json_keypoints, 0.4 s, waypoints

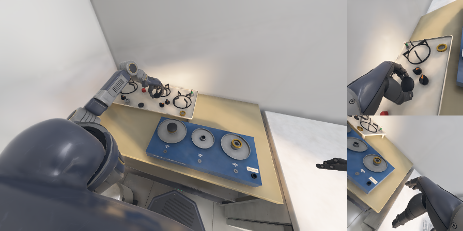R 368 -349 225, 0 0 -100, 94 34 0, 96, tips 15 -12 123, 21 106 124, 4 106 125, -13 107 122, -28 104 102. L 558 400 130, 3 -1 -100, -88 48 -3, 40, tips 15 -18 124, 24 -73 125, 6 -73 125, -10 -40 60, -21 -39 54. Base. Head 28 50. Camera 101 37 611, 57 30 -77, 47 -88 0
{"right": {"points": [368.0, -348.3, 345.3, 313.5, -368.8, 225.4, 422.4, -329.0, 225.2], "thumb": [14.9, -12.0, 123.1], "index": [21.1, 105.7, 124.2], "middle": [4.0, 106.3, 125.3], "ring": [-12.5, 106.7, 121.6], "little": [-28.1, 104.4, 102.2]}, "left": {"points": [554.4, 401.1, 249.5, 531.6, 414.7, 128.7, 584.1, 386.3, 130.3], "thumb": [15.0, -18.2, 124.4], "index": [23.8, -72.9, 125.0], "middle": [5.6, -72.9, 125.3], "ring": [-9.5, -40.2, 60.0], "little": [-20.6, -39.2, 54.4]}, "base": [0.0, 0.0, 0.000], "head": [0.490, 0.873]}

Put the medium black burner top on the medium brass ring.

{"right": {"points": [368.0, -348.7, 345.1, 313.5, -369.1, 225.2, 422.4, -329.3, 225.0]}, "left": {"points": [540.0, 313.7, 272.6, 524.2, 324.7, 152.1, 561.8, 299.8, 153.3], "thumb": [16.2, -38.0, 120.4], "index": [22.7, -63.5, 123.3], "middle": [5.5, -62.5, 122.4], "ring": [-10.0, -40.7, 57.3], "little": [-20.9, -40.3, 51.3]}, "head": [0.487, 0.873]}
